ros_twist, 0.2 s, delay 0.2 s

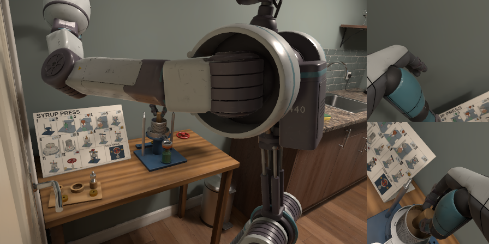R 616 -253 257, 1 0 -100, 99 15 1, 19, tips 22 37 153, 30 77 154, 6 76 154. L 862 47 618, 0 0 -100, -94 33 1, 119, tips 21 14 152, 30 -130 154, 6 -130 154. Base. Camera -184 685 705, 52 -77 -37, -80 -59 8

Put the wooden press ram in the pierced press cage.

right_twist: {linear: {x: 0.001, y: -0.001, z: -0.017}, angular: {x: 0.00, y: 0.00, z: 0.00}}
right_gripper: {position: 0.004}
right_thumb: {thumb_x: 0.000, thumb_y: 0.000, thumb_z: 0.000}
right_index: {index_x: 0.000, index_y: 0.000, index_z: 0.000}
right_middle: {middle_x: 0.000, middle_y: 0.000, middle_z: 0.000}
left_twist: {linear: {x: 0.000, y: 0.000, z: 0.000}, angular: {x: 0.00, y: 0.00, z: 0.00}}
left_gripper: {position: 0.119}
left_thumb: {thumb_x: 0.000, thumb_y: 0.000, thumb_z: 0.000}
left_index: {index_x: 0.000, index_y: 0.000, index_z: 0.000}
left_middle: {middle_x: 0.000, middle_y: 0.000, middle_z: 0.000}
cmd_vel: {linear: {x: 0.000, y: 0.000}, angular: {z: 0.00}}
